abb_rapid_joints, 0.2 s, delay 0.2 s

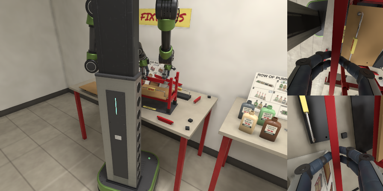R joints -6 26 61 -7 -70 -153, 606 -152 892, -34 15 -93, -88 30 37, 10, tips 0 -13 144, 12 14 146, -12 14 146. L joints -76 -17 134 -30 -92 -118, 198 -73 1035, -7 -17 -98, 98 -17 -4, 10, tips 0 13 145, 12 -14 146, -12 -14 146. Torso joints 761. Base. Camera -970 -418 1477, 86 27 -44, 30 -95 1
T_ROB_R: MoveAbsJ [-6.1,26.0,61.1,-6.9,-69.6,-152.5], vmax, fine, tool0;
T_ROB_R: g_MoveTo 9.5;
T_ROB_R: Set_thumb [0.0,-12.9,144.0];
T_ROB_R: Set_index [11.5,13.7,146.3];
T_ROB_R: Set_middle [-11.5,13.8,146.1];
T_ROB_L: MoveAbsJ [-76.0,-16.6,134.2,-30.4,-91.6,-118.1], vmax, fine, tool0;
T_ROB_L: g_MoveTo 9.6;
T_ROB_L: Set_thumb [0.0,12.9,145.2];
T_ROB_L: Set_index [11.5,-13.8,145.8];
T_ROB_L: Set_middle [-11.5,-13.6,145.7];
Set_torso [761.2];
Set_base [0.0,0.0,0.0];

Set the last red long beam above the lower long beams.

T_ROB_R: MoveAbsJ [-4.4,30.5,56.8,-3.9,-73.5,-155.5], vmax, fine, tool0;
T_ROB_R: g_MoveTo 0.0;
T_ROB_R: Set_thumb [0.0,11.3,130.4];
T_ROB_R: Set_index [11.5,-8.2,136.3];
T_ROB_R: Set_middle [-11.5,-6.9,136.5];
T_ROB_L: MoveAbsJ [-70.6,-13.8,129.7,-26.8,-86.8,-121.4], vmax, fine, tool0;
T_ROB_L: g_MoveTo 0.0;
T_ROB_L: Set_thumb [0.0,-10.7,133.1];
T_ROB_L: Set_index [11.5,9.2,134.4];
T_ROB_L: Set_middle [-11.5,9.4,134.6];
Set_base [-0.1,0.0,0.0];
